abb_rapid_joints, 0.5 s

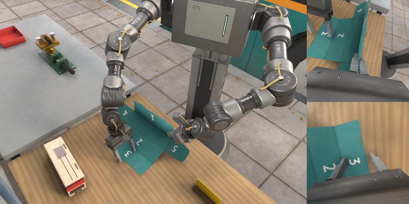R joints 80 10 -116 43 -46 23 61, 685 -139 816, 10 33 -94, 95 -30 0, 71. L joints 79 18 -103 73 -42 30 45, 550 10 887, -21 -67 -71, -96 29 1, 1. Torso joints 767. Base. Camera 1218 244 1741, -66 -31 -69, -43 90 0
T_ROB_R: MoveAbsJ [80.3,9.6,-115.7,42.5,-46.3,23.5,61.0], vmax, fine, tool0;
T_ROB_R: g_MoveTo 70.7;
T_ROB_L: MoveAbsJ [79.4,18.1,-102.8,72.7,-42.4,29.7,44.8], vmax, fine, tool0;
T_ROB_L: g_MoveTo 1.0;
Set_torso [766.7];
Set_base [0.0,0.0,0.0];

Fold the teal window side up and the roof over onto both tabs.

T_ROB_R: MoveAbsJ [80.2,9.5,-115.7,42.1,-46.2,23.6,60.9], vmax, fine, tool0;
T_ROB_R: g_MoveTo 71.0;
T_ROB_L: MoveAbsJ [78.1,17.7,-102.1,71.4,-42.5,29.6,43.5], vmax, fine, tool0;
T_ROB_L: g_MoveTo 0.0;
